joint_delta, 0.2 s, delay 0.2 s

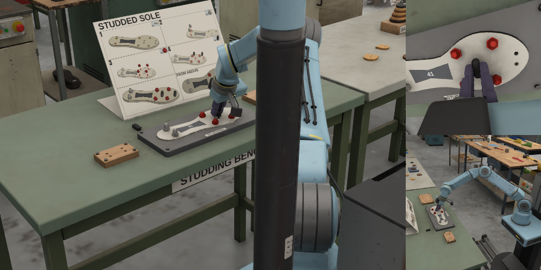R joints 45 56 30 72 -32 42 -27, 685 -319 925, 40 -1 -92, -2 -100 0, 10. Torso joints 529. Base. Camera -486 617 1608, 71 -54 -45, -61 -79 -3

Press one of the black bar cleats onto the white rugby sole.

R500504498503500491503490
